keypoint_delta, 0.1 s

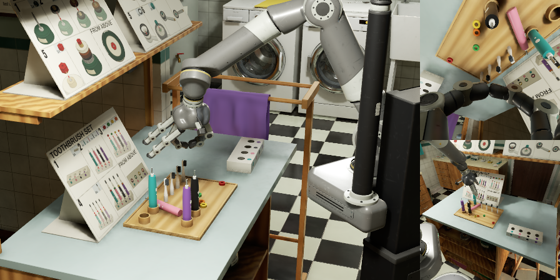R -66 805 1896, -10 94 33, -95 0 -30, 0, tips 0 -13 159, 30 125 157, 0 8 160, -30 125 157. Camera 1867, 0 38 92, 100 0 0

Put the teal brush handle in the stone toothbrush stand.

R499500499500501500500501500t500501498i500499500m500497498r500499500
